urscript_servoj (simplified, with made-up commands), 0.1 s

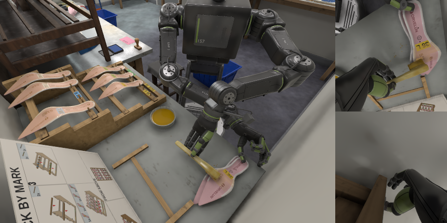R joints 61 -7 -94 64 -29 -39 21, 597 213 819, 98 -2 -21, 4 100 7, 40, tips 14 20 124, 23 74 126, 6 75 125, -10 40 66, -22 39 60. L joints 83 17 -86 75 -112 64 39, 646 4 872, 83 -39 -40, 39 -10 91, 3, tips 14 -41 122, 22 -58 126, 4 -62 125, -14 -62 123, -28 -65 110. Torso joints 331. Base. Camera 924 -16 1387, -65 -16 -75, -23 97 -1
right: servoj([1.0699, -0.1294, -1.6365, 1.1124, -0.5126, -0.6729, 0.3590])
right: rq_move(149)
right: set_thumb([0.014, 0.020, 0.124])
right: set_index([0.023, 0.074, 0.126])
right: set_middle([0.006, 0.075, 0.125])
right: set_ring([-0.010, 0.040, 0.066])
right: set_little([-0.022, 0.039, 0.060])
left: servoj([1.4452, 0.2965, -1.5052, 1.3163, -1.9594, 1.1171, 0.6885])
left: rq_move(246)
left: set_thumb([0.014, -0.041, 0.122])
left: set_index([0.022, -0.058, 0.126])
left: set_middle([0.004, -0.062, 0.125])
left: set_ring([-0.014, -0.062, 0.123])
left: set_little([-0.028, -0.065, 0.110])
set_torso([0.331])
set_base([0.000, 0.000, 0.0000])

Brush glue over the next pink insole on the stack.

right: servoj([1.0606, -0.1299, -1.6349, 1.1014, -0.5236, -0.6636, 0.3766])
right: rq_move(150)
right: set_thumb([0.025, 0.020, 0.124])
right: set_little([-0.021, 0.039, 0.060])
left: servoj([1.4405, 0.3015, -1.4894, 1.2711, -1.9251, 1.1040, 0.6328])
left: rq_move(255)
left: set_thumb([0.019, -0.060, 0.114])
left: set_index([0.020, -0.044, 0.120])
left: set_middle([0.004, -0.061, 0.125])
left: set_ring([-0.013, -0.056, 0.121])
left: set_little([-0.028, -0.065, 0.109])
set_base([0.000, 0.000, -0.0002])
